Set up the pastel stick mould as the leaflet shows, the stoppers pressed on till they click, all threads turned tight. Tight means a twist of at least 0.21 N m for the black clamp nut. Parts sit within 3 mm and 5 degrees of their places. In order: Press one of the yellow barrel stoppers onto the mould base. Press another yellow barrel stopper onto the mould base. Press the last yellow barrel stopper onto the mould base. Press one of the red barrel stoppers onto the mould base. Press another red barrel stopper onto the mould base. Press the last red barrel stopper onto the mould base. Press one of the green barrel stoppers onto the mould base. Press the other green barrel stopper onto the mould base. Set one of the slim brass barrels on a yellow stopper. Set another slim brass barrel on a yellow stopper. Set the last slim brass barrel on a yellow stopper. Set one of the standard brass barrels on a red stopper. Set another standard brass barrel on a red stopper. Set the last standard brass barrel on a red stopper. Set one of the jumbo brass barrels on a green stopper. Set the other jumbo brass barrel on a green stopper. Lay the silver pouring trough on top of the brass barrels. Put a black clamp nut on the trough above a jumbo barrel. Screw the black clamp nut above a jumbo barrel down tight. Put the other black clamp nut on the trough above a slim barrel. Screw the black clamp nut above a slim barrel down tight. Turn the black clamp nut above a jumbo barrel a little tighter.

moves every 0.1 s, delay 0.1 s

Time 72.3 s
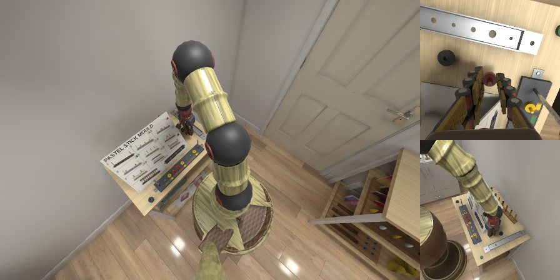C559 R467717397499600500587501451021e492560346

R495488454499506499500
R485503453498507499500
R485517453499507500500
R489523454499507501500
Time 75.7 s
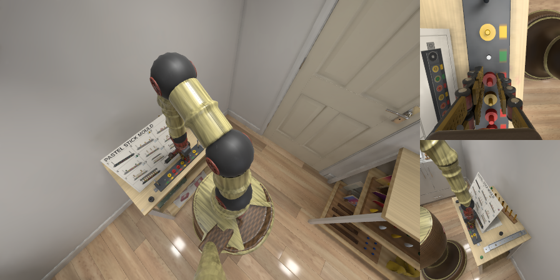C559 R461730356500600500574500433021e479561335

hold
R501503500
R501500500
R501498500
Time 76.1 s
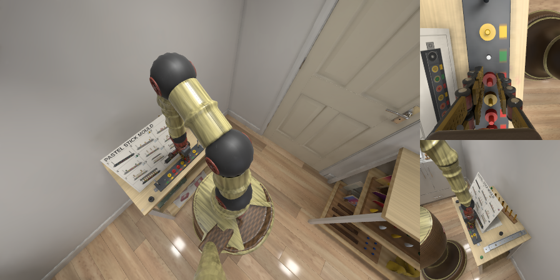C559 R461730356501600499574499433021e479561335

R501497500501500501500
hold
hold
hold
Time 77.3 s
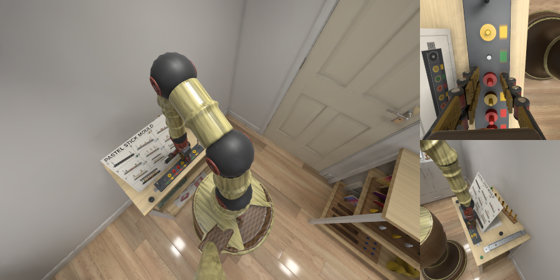C559 R462730356500600500574500433036e480560334

R501497499500500500503
R499487498500498500500
R494476496500495500500
R481470488500486500500
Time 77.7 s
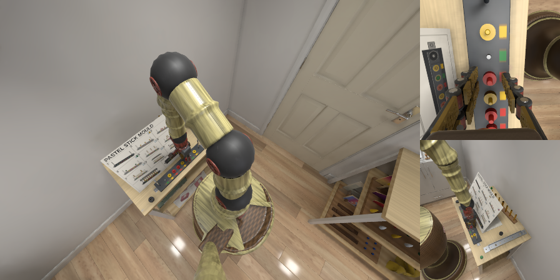C559 R462728355500600500575500434039e481559332

R469471479500478500500
R460475473499473499500
R456480470499472499500
R455482470499471500500
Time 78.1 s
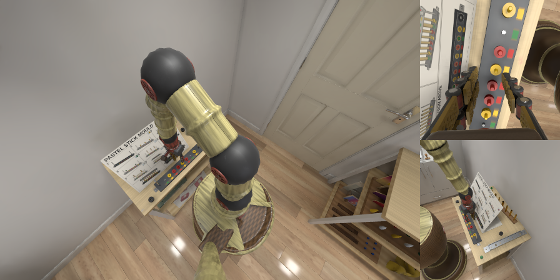C559 R450717349501600501590500456039e479552322

R456483469499471500500
R456483469499471500500
R456483469498472500500
R455484469498472500500
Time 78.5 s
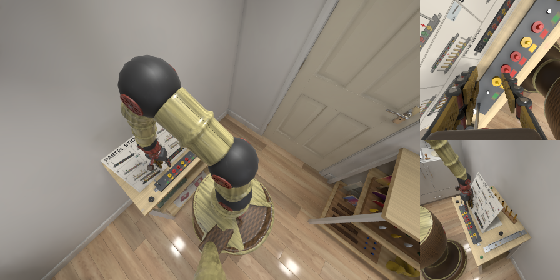C559 R432710336502600501600498496039e474549311

R455484470499471501500
R455484470499471501500
R455483470499471500500
R456484469499471500500
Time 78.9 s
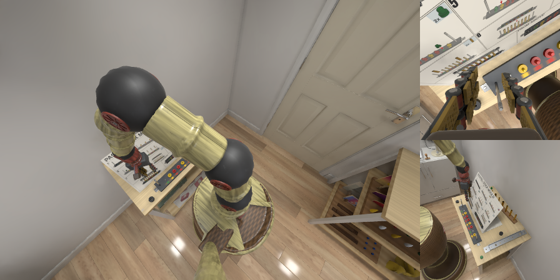C559 R413704324502600502593498536039e468549303

R455484469499471500500
R455484471499471500500
R453485473499471500500
R452488477499470500500
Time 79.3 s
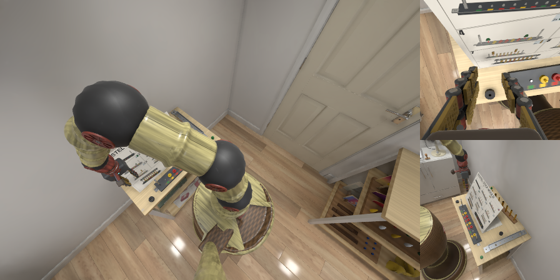C559 R394698312502600502571497570039e462550296

R450490484499469501500
R450495499500467501500
R451499514500467501500
R456504529500468501500
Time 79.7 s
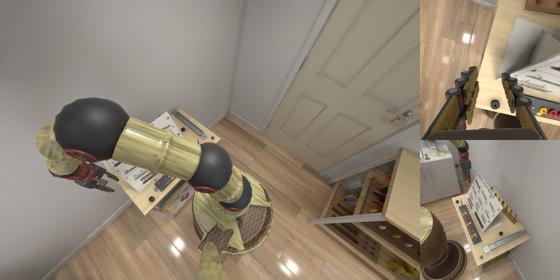C559 R374694306502600503534497594039e452556293

R461507537500469501500
R466510542500470501500
R468511544500471501500
R471515544500472501500
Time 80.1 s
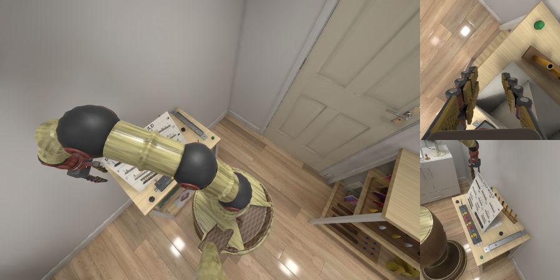C559 R357697319501600503489497599039e441567300

R472520543501472501500
R475527540501473502500
R478533537501475502500
R483538533501477502500
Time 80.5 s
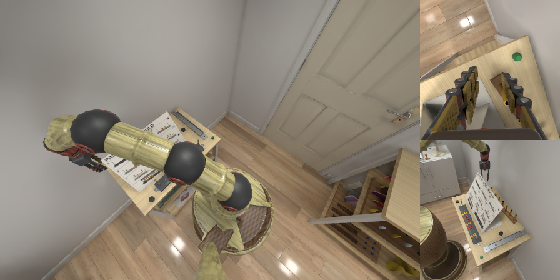C559 R345706336499600503451497587039e432582309

R486540529501480501500
R490532521500485501500
R494522513500490502500
R498509506
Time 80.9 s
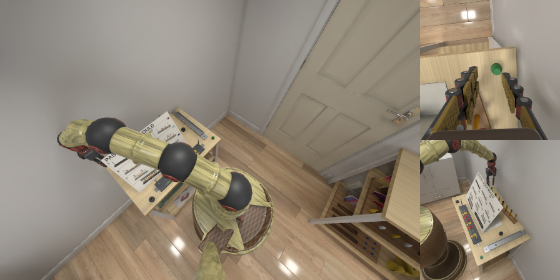C559 R338722348499600502428497570039e426599316

R501501502501499501500
hold
hold
hold
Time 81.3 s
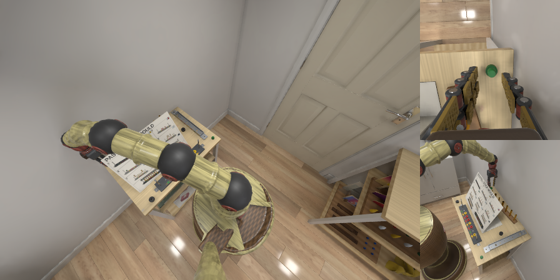C559 R337724349497600503426496567039e425601318

R502499500
hold
R503498500
hold
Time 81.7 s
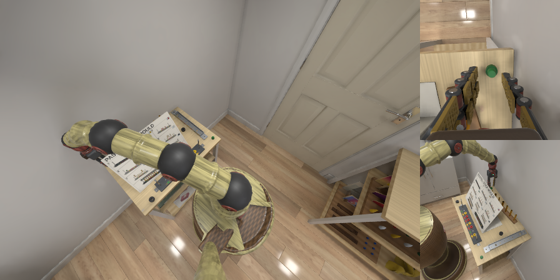C559 R337725349497600503426496567039e425601317

hold
hold
R499505500
R496513500
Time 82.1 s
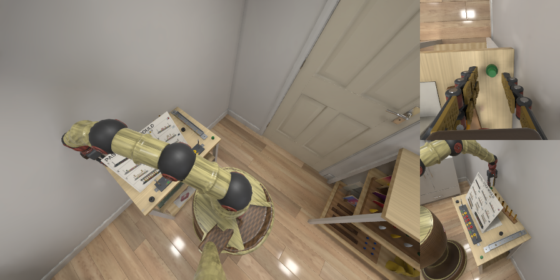C559 R337725350497600503426496567039e425601318

R498519500
R499517500
R502509500
hold
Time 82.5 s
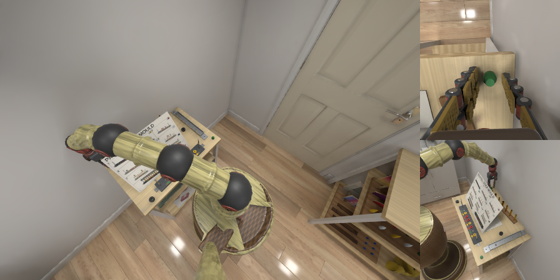C559 R336732350497600503426496567039e424607318

R502497500
R502498500500500501461
hold
hold
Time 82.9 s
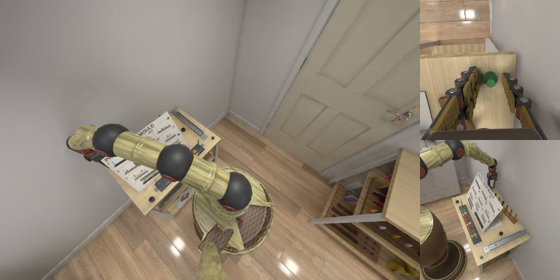C559 R336733350496600503426495567039e423608318

hold
hold
hold
hold
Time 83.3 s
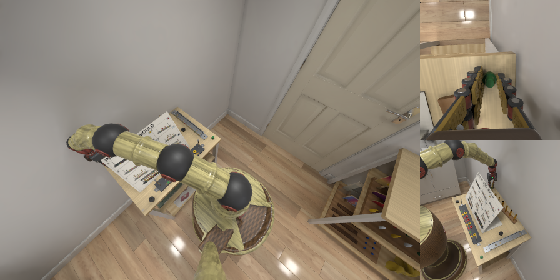C559 R336733350496600503426495567022e424607318

hold
hold
hold
R501497500
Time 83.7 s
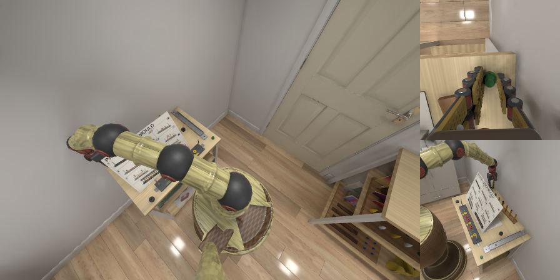C559 R336733350496600503426495567021e424607318

R501493500
R502489499
R502483499
R502480500
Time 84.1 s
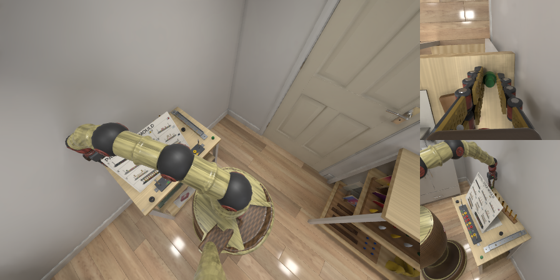C559 R336731349496600503426495567021e424606318

R501484500
hold
R501499500
hold
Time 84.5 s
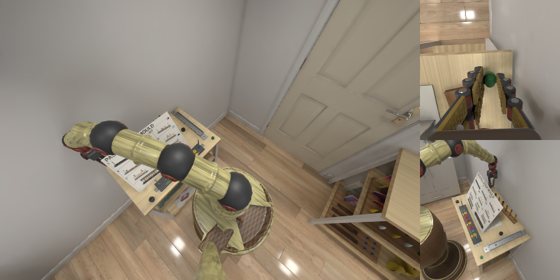C559 R336726349496600503426495567021e425603318

hold
hold
R502497500
R502496500
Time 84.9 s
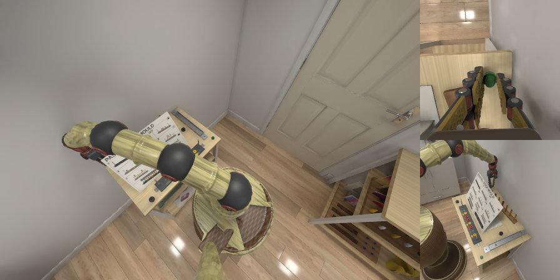C559 R336726350496600503426495567021e425603318

hold
hold
hold
R505489493
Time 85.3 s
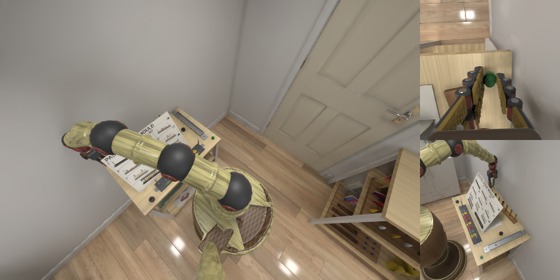C559 R336726350496600503426495567021e425603318

R510479485500499500500
R516468474
R521465467500499499500
R524464463
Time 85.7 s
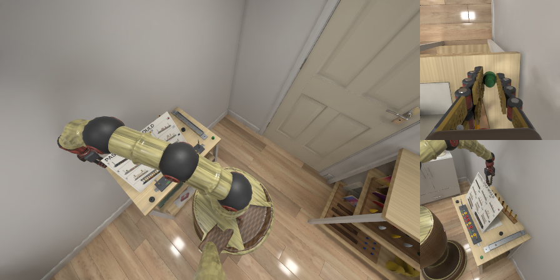C559 R340718342496600503425495566021e428594314

R527466462499499498500
R530468463
R532470464499498498500
R537474465
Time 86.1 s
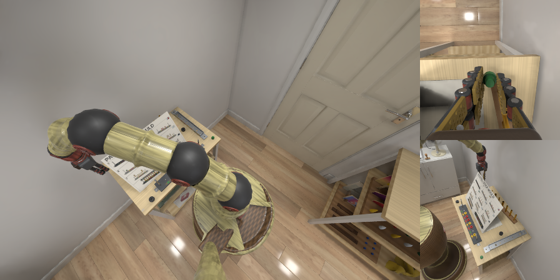C559 R351704327496600503424495565021e436576306

R540478465499498499500
R544482467
R547484470499498499500
R550487476498499498500
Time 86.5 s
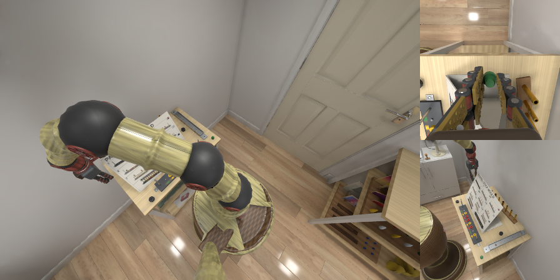C559 R367696313496600503423495563021e447561298

R552490484498499498500
R553498498
R552506512
R549513524
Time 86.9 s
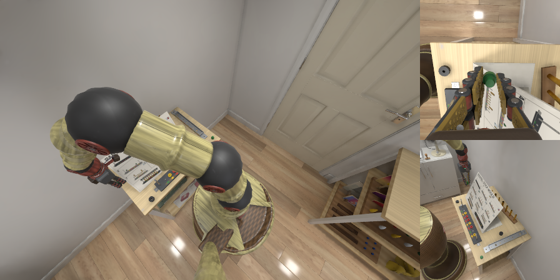C559 R387694309497600501422497562021e460551295

R545516530
R543519532500501499500
R543520531
R543520529500501499500
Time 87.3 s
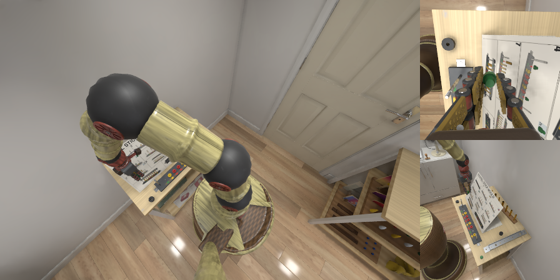C559 R405702321498600500422498563021e466549300

R545521526
R546524516501501499500
R545527503501502499500
R536530488501503499500
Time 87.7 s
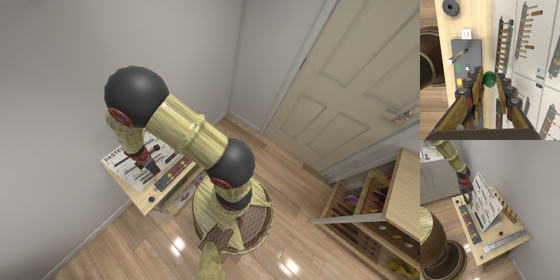C559 R423712329499600500423499564021e469551307

R526533479500503499500
R515529481
R507522489500501500500
R502511497
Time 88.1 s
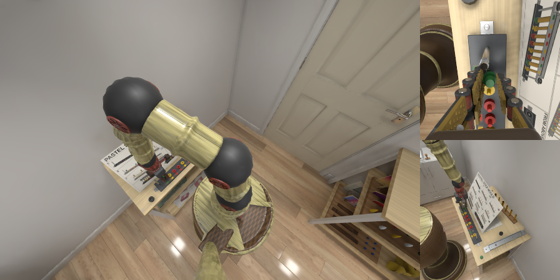C559 R431725323500600501425500566021e465557308

hold
hold
hold
hold
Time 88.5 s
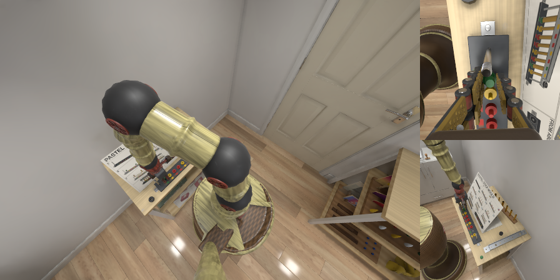C559 R432727322500600500426500567021e463559309

hold
hold
R500499500
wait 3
R501499499
R500500499
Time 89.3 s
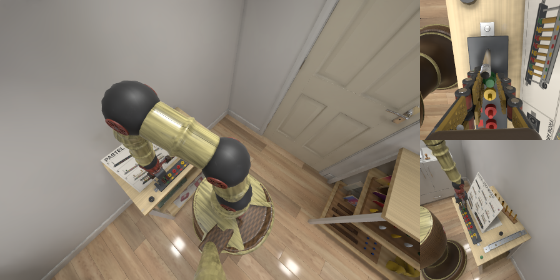C559 R431727322500600500426500567021e463559309

R500501499
R501502499
R501503500
R502504500
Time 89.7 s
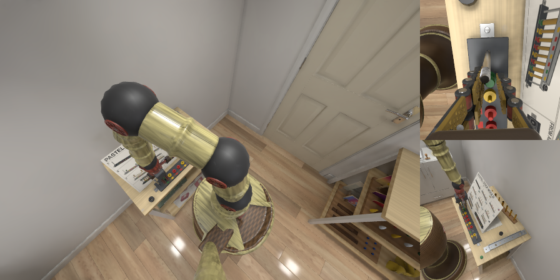C559 R431728322500600501426500567021e462560309

hold
R501501500
hold
hold
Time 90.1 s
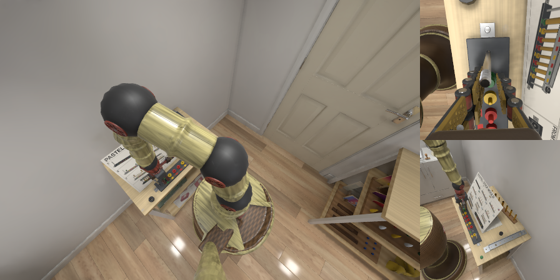C559 R431730322500600500426500567021e461561309

R501501500
R501503500
R501504500
R501505500
R501506500
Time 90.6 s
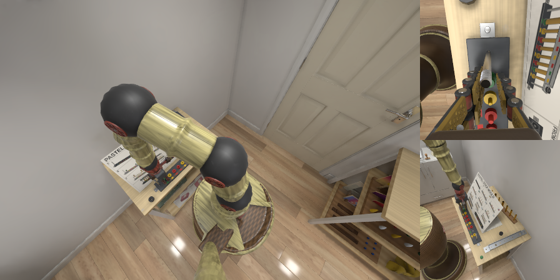C559 R430730322500600501426500567021e460562309

R501507500
hold
hold
R501502500
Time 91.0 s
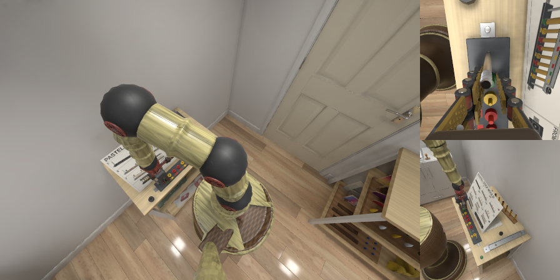C559 R430730322500600501425500567021e459562310

R501499500
R501498500
R501496500
hold
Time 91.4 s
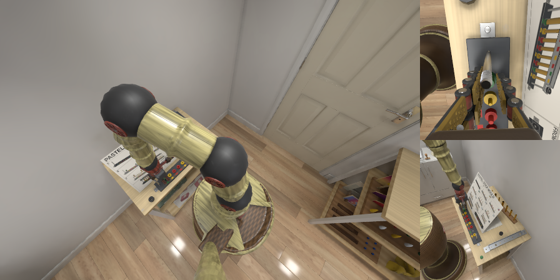C559 R431730322500600501425500567021e461561309

hold
R501497500
R501498500499500500515
hold
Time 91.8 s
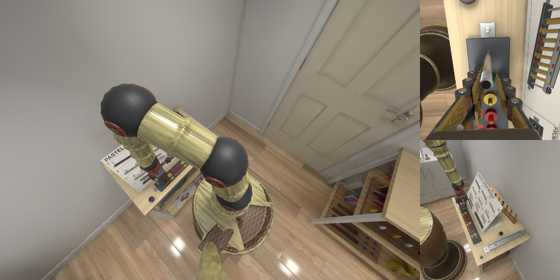C559 R431730321500600501426500567021e461561309

hold
hold
hold
hold
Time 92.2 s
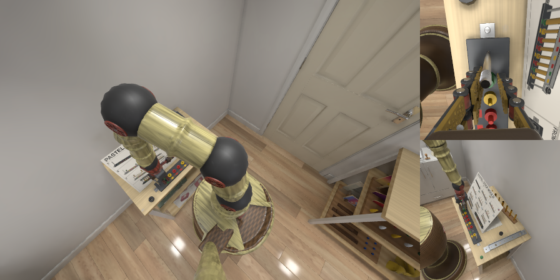C559 R431730322500600500425500567027e461561309

hold
hold
R502497500500500500503
R505487502
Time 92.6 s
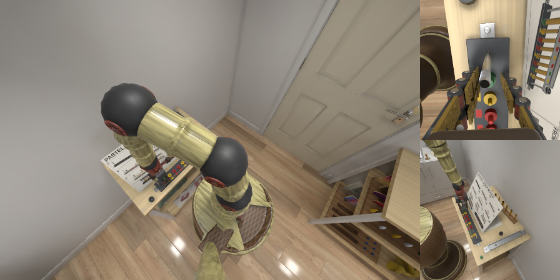C559 R431730322500600500426500567037e461561309

R509476506500501500500
R519469516500503500500
R529468527500503500500
R534472536500503500500
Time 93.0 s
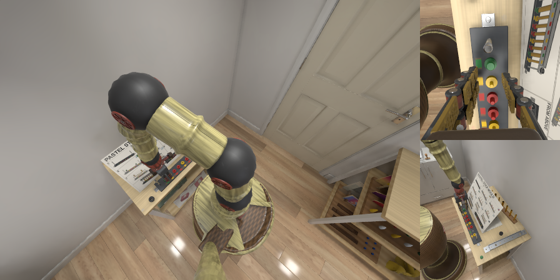C559 R436721326500600500427500569039e468555309

R535476540500503500500
R535480541500503499500
R536481541501503499500
R537481541501503499500
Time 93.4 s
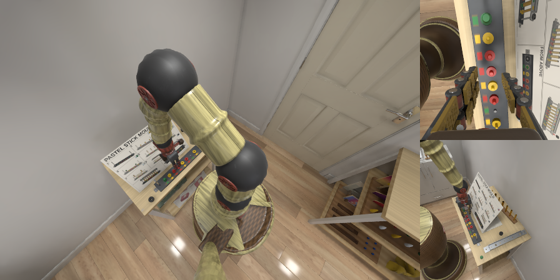C559 R450711342499600499430500571039e482548314

R537481542501503499500
R537481542501503499500
R537482542501503499500
R536482542501503499500
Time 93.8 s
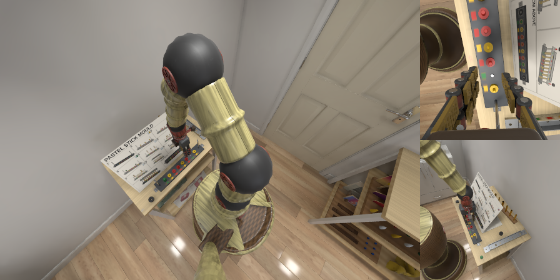C559 R464704358499600500433499574039e494544318

R537483542500503498500
R539487541500503498500
R541494540501504499500
R541507537501504499500
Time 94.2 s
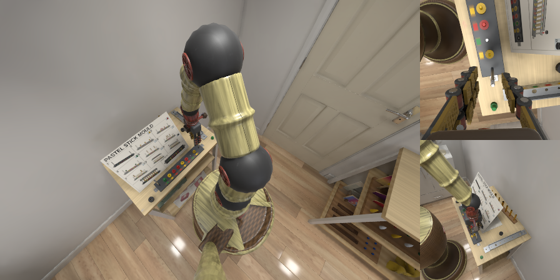C559 R480698375499600499436500577039e503542322

R540520533501504499500
R536532530501504499500
R532538528501504499500
R528541526501504499500
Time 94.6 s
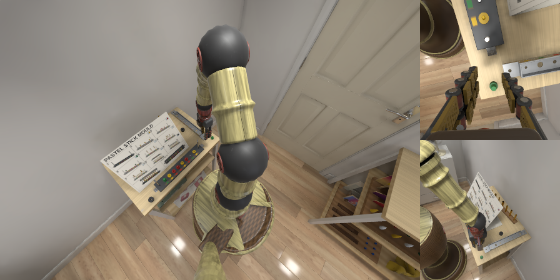C559 R495708389499600499441500581039e508548334

R526539524501504499500
R520532518501503499500
R514522512502502499500
R507512505
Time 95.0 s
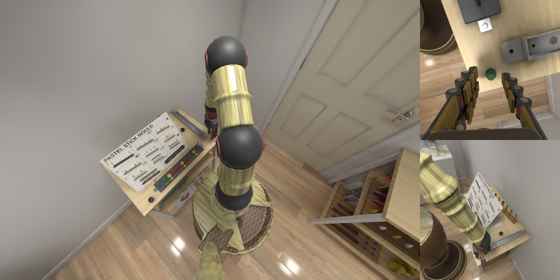C560 R504723397499600499445501583039e511560349

R502504500501501499500
R500499499
hold
hold
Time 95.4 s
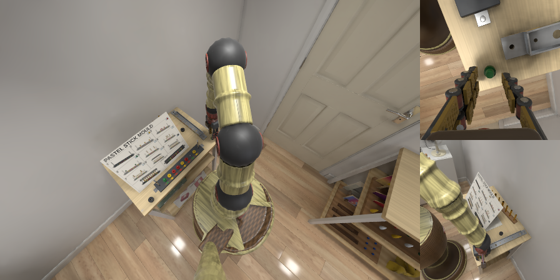C559 R505725398500600500446500584039e512562352

hold
hold
R499499498
hold
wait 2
